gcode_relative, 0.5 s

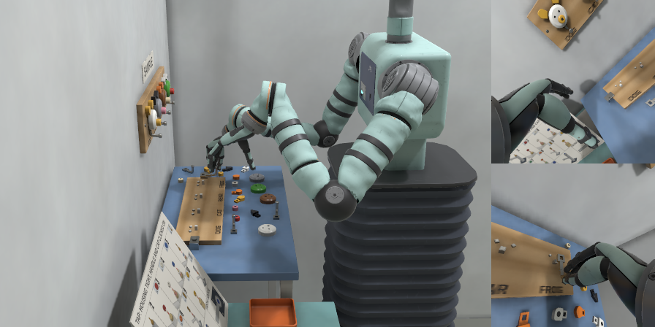R 491 -259 921, 1 0 -100, 83 -56 1, 4, tips 11 30 106, 20 45 104, 5 49 104. L 432 177 1094, 0 0 -100, -100 0 0, 81, tips 13 10 103, 18 -89 104, 3 -90 105. Base. Camera 410 1533 1639, -1 -93 -37, -100 1 -1

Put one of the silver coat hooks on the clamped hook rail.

T1 G91 G1 X-0.1 Y-1.1 Z-1.0 A0.0 B0.1 C-0.5 S0.0
